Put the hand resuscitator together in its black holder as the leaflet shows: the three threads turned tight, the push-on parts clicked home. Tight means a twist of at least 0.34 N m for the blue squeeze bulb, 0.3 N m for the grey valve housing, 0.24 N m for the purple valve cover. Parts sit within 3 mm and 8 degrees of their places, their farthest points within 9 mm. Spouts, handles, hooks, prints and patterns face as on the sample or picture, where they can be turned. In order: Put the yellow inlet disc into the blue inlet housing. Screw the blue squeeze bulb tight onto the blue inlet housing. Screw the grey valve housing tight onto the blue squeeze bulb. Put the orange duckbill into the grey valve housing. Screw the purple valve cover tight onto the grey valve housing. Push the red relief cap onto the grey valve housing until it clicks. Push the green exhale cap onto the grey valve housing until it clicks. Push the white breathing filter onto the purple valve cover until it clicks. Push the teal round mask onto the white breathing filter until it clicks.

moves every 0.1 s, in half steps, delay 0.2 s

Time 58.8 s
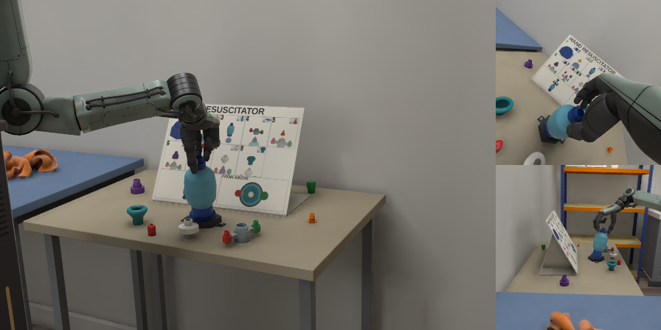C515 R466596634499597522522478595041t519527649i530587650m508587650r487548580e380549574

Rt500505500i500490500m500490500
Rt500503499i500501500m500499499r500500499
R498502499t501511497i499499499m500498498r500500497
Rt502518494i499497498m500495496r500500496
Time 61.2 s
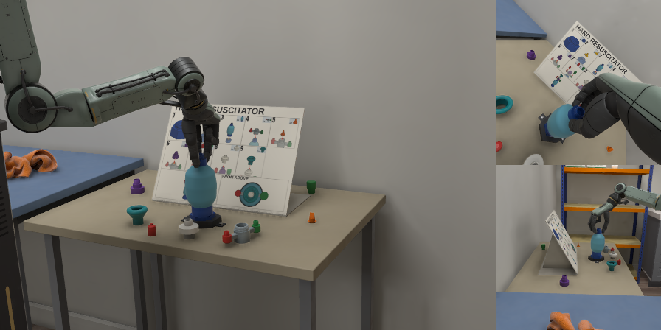C515 R465596643500600502522498597028t519534648i530581650m508581650r486552568e386549577

R499502502
hold
hold
hold
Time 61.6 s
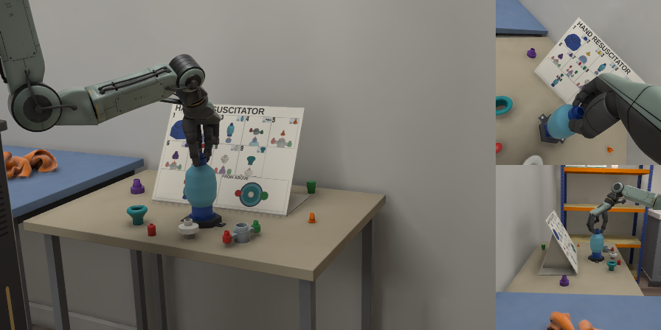C515 R465596644499600499522501597028t519533648i530581650m508581650r486552568e387549577

R499500502500506500500t502521494i499490498m500489496
R499500502500512500500t503534488i498483495m500482493
R499500502500514500500t504540484i498480494m499479491
R500500500500516500500t505541483i497480493
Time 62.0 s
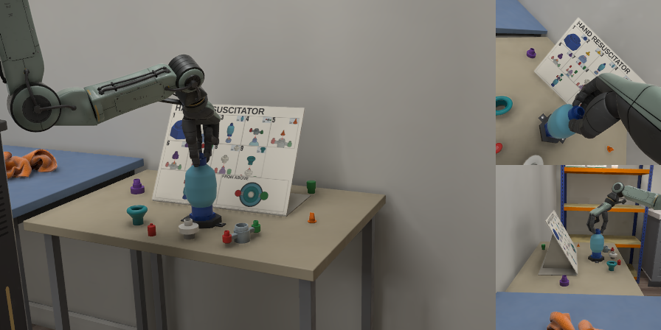C515 R465596644499600500525500597028t519534648i531580650m508581650r486552568e386549577

R500500500500516500500i497480493m499478491
R500500500498514499500
R500500500498514499500
R500500500500514500500
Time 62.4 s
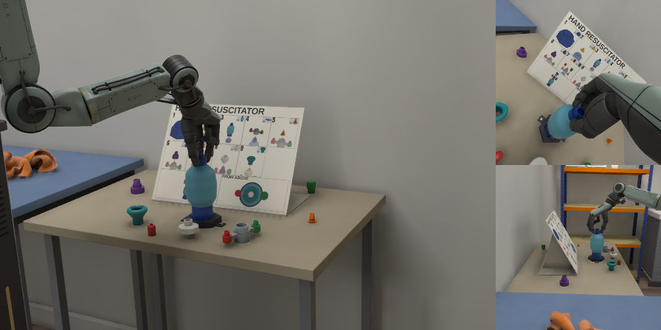C515 R465596644499600499537501593026t516534648i531579649m508581650r486552568e383549576

R500500500501510498500t510541483
hold
hold
Rt509532489i498486496m499483493
